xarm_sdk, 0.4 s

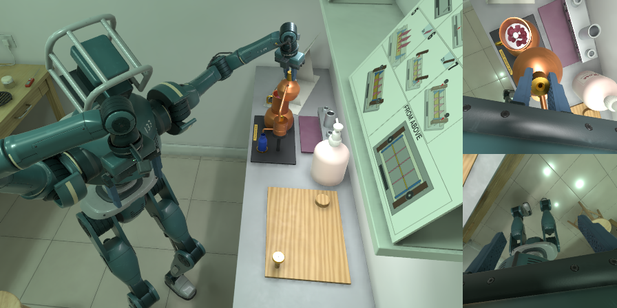R 329 -128 488, 0 0 -100, 0 -100 0, 110. L 195 723 346, -1 25 -97, 100 2 -1, 22. Base. Camera 871 -408 1117, -49 55 -68, 75 66 -1
right.set_servo_cartesian([328.6, -128.1, 487.9, 180.0, 0.0, 0.0])
right.set_gripper_position(850)
left.set_servo_cartesian([195.0, 723.4, 346.3, -179.5, -14.6, 91.2])
left.set_gripper_position(171)
base.move(0.0, 0.0, 0.0)

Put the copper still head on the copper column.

right.set_servo_cartesian([328.6, -128.5, 487.6, 180.0, 0.0, 0.0])
left.set_servo_cartesian([129.5, 779.9, 339.2, -179.8, -15.1, 101.6])
left.set_gripper_position(4)
base.move(-0.2, 0.1, 0.0)
